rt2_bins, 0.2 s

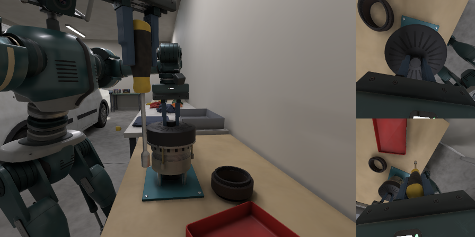R 471 -261 366, 0 2 -100, -52 -85 -2, 29. L 439 12 208, 1 0 -100, -94 -35 -1, 29. Base. Camera 595 -518 327, -24 95 -19, 97 24 0

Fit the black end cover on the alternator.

0 128 128 128 128 128 128 255 128 128 127 128 129 127 135 128 128 128
